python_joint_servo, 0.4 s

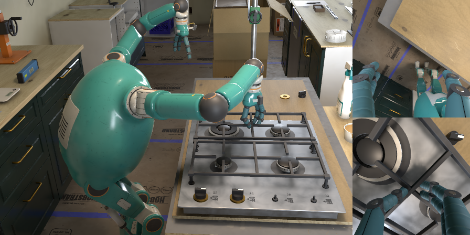R joints 100 100 -60 110 106 -94 23, 449 -375 105, 2 1 -100, 97 24 2, 22, tips 0 -14 144, 12 25 146, -12 25 146. L joints 120 78 -55 104 -66 115 -29, 447 241 231, 0 1 -100, 0 -100 -1, 126, tips 0 75 145, 12 -74 147, -12 -74 147. Torso joints 387. Base. Camera -376 -1555 868, 35 82 -45, 91 -42 -5
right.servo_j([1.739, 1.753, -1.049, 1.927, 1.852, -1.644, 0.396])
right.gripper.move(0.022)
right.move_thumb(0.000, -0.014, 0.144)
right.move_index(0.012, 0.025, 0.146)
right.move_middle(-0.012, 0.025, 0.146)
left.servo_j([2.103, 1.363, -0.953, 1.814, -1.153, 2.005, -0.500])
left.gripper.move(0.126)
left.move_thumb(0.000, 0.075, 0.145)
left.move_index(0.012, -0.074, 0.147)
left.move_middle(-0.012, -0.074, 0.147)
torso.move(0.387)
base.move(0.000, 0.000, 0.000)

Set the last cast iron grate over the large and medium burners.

right.servo_j([1.745, 1.751, -1.042, 1.920, 1.857, -1.657, 0.396])
right.gripper.move(0.028)
right.move_thumb(0.000, -0.018, 0.144)
right.move_index(0.012, 0.029, 0.146)
right.move_middle(-0.012, 0.029, 0.147)
left.servo_j([2.103, 1.363, -0.952, 1.815, -1.153, 2.005, -0.500])
